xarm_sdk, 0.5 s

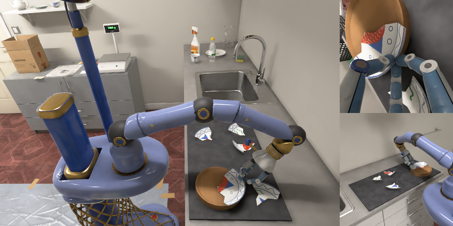R 540 -85 51, -61 -11 -78, 77 15 -62, 2, tips 0 -12 146, 8 4 145, -6 3 145. Base. Camera 325 -633 767, -9 81 -57, 100 5 -7
arm.set_servo_cartesian([540.1, -84.9, 51.0, -141.7, -0.2, 100.9])
arm.set_gripper_position(13)
arm.move_thumb(0.0, -11.8, 146.4)
arm.move_index(7.5, 3.7, 145.3)
arm.move_middle(-6.4, 3.3, 145.2)
base.move(0.0, 0.0, 0.0)

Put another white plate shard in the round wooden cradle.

arm.set_servo_cartesian([541.8, -86.0, 49.6, -141.8, -0.2, 100.9])
arm.set_gripper_position(27)
arm.move_thumb(0.0, -13.4, 146.6)
arm.move_index(8.5, 4.9, 145.5)
arm.move_middle(-7.4, 4.5, 145.3)
